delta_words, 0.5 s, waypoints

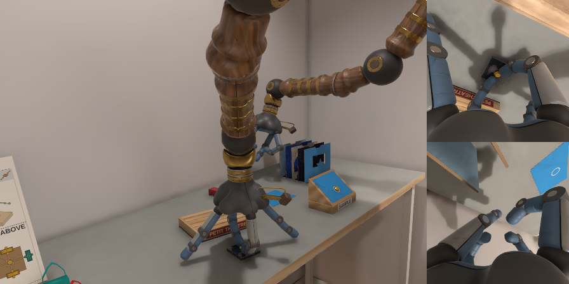R 156 330 1316, -33 92 -21, -64 -38 -67, 15, tips 0 0 179, 34 0 132, 0 34 132, -34 0 132. L 51 424 773, 0 100 0, 30 0 -96, 16, tips 0 18 163, 142 0 161, 0 -18 163, -143 0 160. Base. Camera 432, -1 19 98, 100 5 0

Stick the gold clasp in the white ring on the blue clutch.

R right 0 open 1t500499500i500500500m500500500r500500500 L up 3 close 16t500496499i494500504m500507497r507500506 B500500500
